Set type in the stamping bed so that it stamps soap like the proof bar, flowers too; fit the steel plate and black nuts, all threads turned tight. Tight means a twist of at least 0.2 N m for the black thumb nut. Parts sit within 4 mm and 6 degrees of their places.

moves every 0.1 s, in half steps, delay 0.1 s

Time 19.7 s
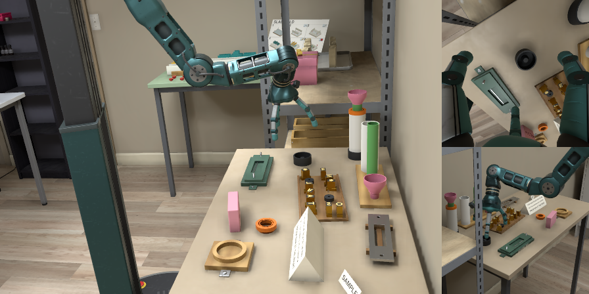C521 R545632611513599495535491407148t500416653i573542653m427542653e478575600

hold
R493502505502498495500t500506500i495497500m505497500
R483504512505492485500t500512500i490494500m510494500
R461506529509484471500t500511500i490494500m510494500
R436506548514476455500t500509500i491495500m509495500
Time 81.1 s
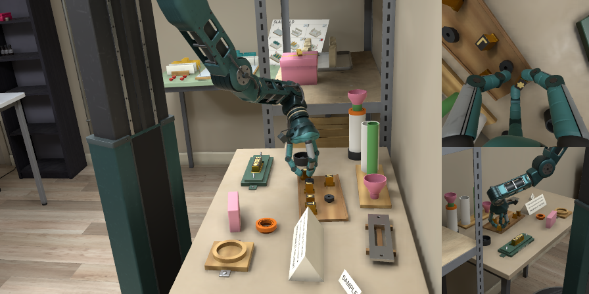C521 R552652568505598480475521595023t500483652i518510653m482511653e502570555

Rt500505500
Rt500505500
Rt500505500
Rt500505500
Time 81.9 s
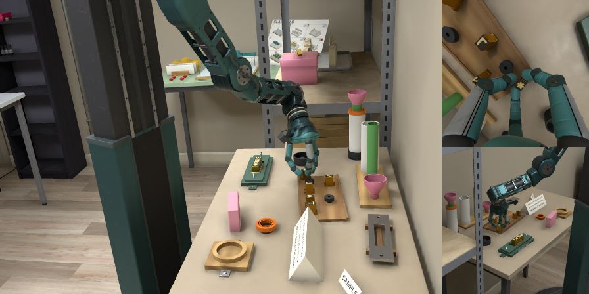C521 R552652568505598480475521595016t500494652i518510653m482511652e502570555

Rt500506497i489494495m511494495
Ri490494495
Rt500502499
hold
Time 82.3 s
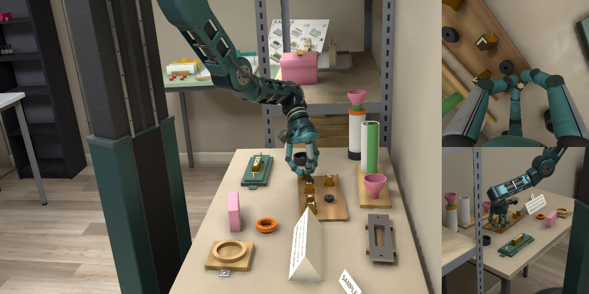C521 R552652568505598480475521595011t500497650i516510652m483510652e502570555

R500498500
R500490500
R500478500
R502460501503502499500
R503450504509508495500
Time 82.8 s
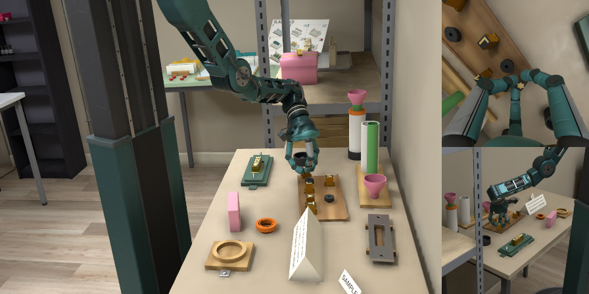C521 R552650568505598480475521595011t500497649i516510652m483510652e501571554

R506450512523520489500
R511460519536534484500
R510470525549548481500
R509480528556558480500i489494495
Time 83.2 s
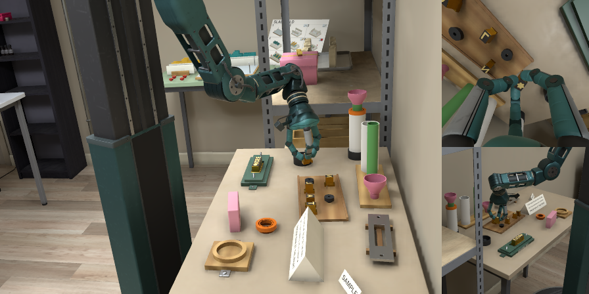C521 R553640571511599495491506599011t500497649i516510652m483510652e497575548

R499488526558564485500i489495495m511495495
R488494525555566491500
R477500525552570498500m511495495
R471504524547572503500m511495495
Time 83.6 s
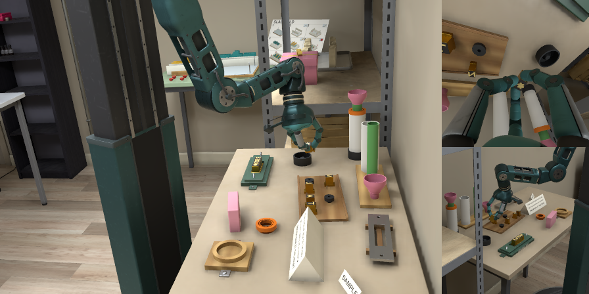C521 R554637578528592527535464586011t500497649i516509652m483510652e491579538

R467506524542572509500i489495495m511495495
R465506523537574515500i489495495m511495495
R465504523533576520500i489495495m511495495
R466502526529574523500i489495495m511495495
